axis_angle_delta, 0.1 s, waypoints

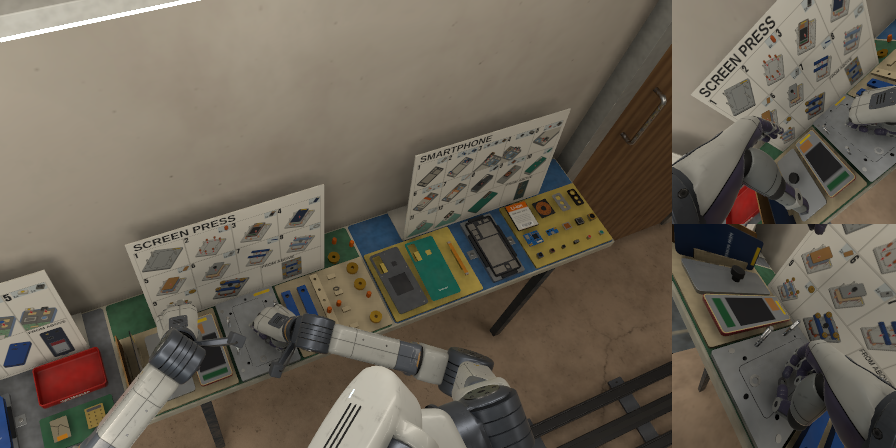R 476 -12 8, 3 2 -100, 87 49 3, 3, tips 18 33 106, 19 59 108, 6 44 65, -10 40 59, -21 40 53. L 479 150 173, 0 0 -100, -99 17 0, 96, tips 15 12 123, 21 -106 124, 4 -106 125, -13 -107 122, -28 -104 102. Base. Camera -12 158 1404, 44 -27 -86, -40 -91 8

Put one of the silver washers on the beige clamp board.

right position: 0.0 0.0 0.6; rotation: -0.64 0.76 0.11 0.1; gripper: 0.0; thumb: 0.0 0.2 -0.1; index: 0.1 -0.4 -0.1; middle: 0.0 0.1 -0.1; ring: 0.0 0.0 0.0; little: 0.0 0.0 0.0
left position: 0.0 0.1 -0.1
base: 0.0 -0.1 0.0
